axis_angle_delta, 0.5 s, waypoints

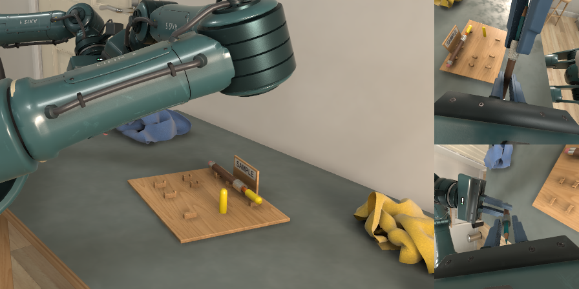R 379 129 962, 1 71 -70, 51 -61 -61, 24. L 381 179 914, -1 -71 -71, -100 1 0, 13. Base. Camera 3 -805 1226, 49 81 -33, 86 -51 3

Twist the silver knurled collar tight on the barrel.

right position: 0.0 0.0 0.0; rotation: 0.00 0.71 -0.70 43.6; gripper: 1.2
left position: 0.0 0.0 0.0; gripper: 0.0
base: 0.0 0.0 0.0
